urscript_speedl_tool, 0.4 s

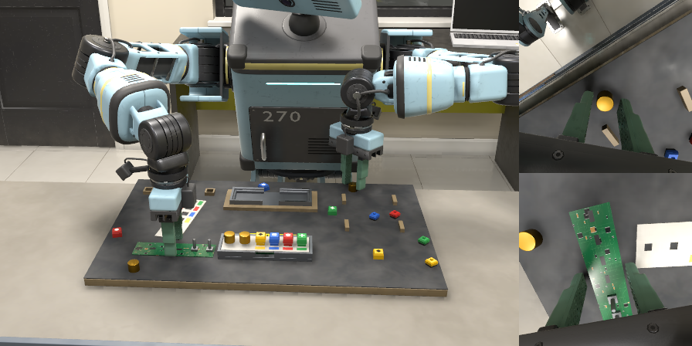R -165 607 989, 0 100 0, 8 0 100, 47. L 197 604 1225, 0 100 0, 66 0 -75, 30. Base. Camera 644, -1 43 90, 100 1 0

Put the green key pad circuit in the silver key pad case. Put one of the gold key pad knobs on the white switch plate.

speedl(in_tool([0.000, 0.000, 0.021, 0.00, 0.00, 0.00]), a=5) # right
rq_move(145) # right
speedl(in_tool([0.001, 0.001, 0.018, 0.00, 0.00, 0.00]), a=5) # left
rq_move(185) # left
set_base([0.000, 0.000, 0.000])
